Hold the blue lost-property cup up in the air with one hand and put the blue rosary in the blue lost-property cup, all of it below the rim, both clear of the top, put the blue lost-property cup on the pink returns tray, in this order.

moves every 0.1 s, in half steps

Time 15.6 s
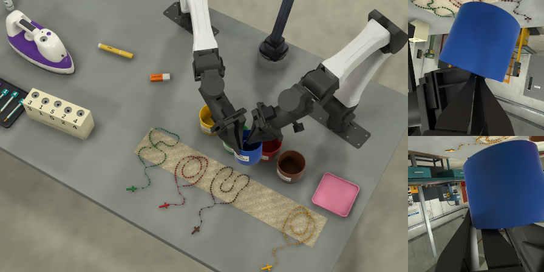C560 R524905474550537421585499553008 L529900482414547478525500403004

L498502501500500500514
hold
L500502500
hold
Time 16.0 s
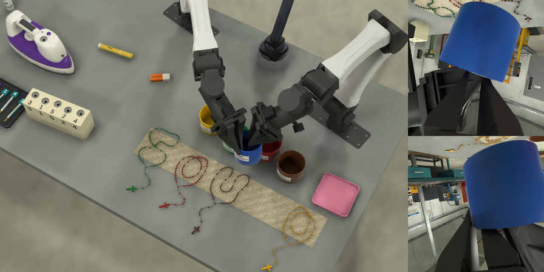C560 R524905474550537421585499553008 L529900482415547477526500403018

L502496503
L509482504
R498480497496498500500 L515470510500504500504
R500480496497494502500 L514462522500514500500
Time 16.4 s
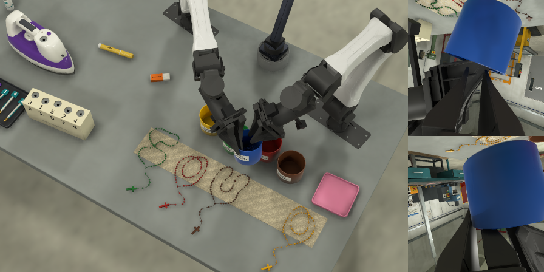C560 R523905474550537422584499554008 L531897483414547480523500403022

R502482495500488504500 L511468535499522498508
R505490493507480508500 L502482545499530498500
R505498493511474512500 L498492542499530498500
R506504494515472515500 L496496534500526500500
